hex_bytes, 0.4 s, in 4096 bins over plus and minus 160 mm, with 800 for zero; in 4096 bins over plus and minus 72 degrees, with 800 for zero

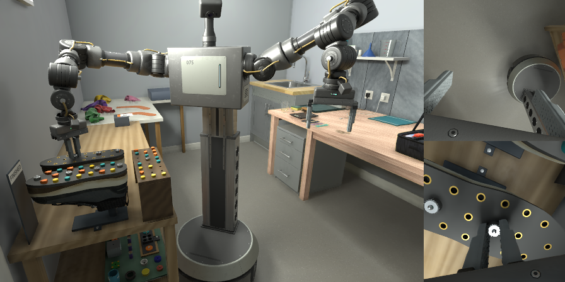R -516 368 880, 0 100 0, -55 0 -84, 15. L 373 242 791, 0 100 0, -95 0 33, 110. Base. Camera 569, 0 34 94, 100 1 0

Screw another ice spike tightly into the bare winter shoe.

8008008007FE803D1BEDC800800800800800800000800800800
